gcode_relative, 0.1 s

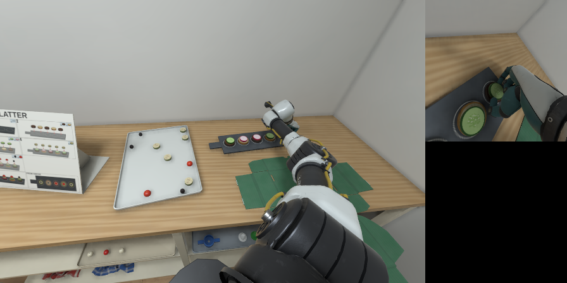R 259 -838 21, 0 1 -100, -24 -97 -1, 23, tips 16 21 106, 17 73 107, 6 45 63, -10 43 56, -22 42 51. Base. Head -46 40. Camera 70 -69 586, 50 -55 -67, -72 -69 3

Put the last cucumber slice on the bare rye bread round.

G91 G1 X-0.3 Y0.0 Z0.1 A0.0 B0.0 C0.0 S8.0
